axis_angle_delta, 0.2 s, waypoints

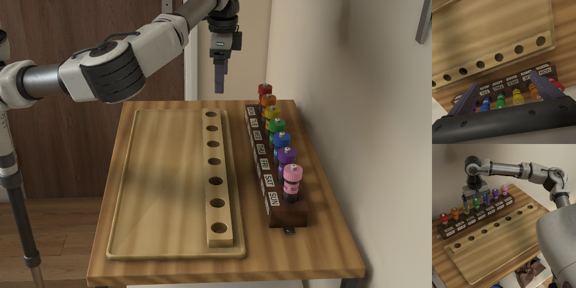R 691 263 205, 0 0 -100, -15 99 0, 100. Base. Camera 939 -804 696, -20 83 -53, 97 25 2

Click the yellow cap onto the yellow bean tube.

done
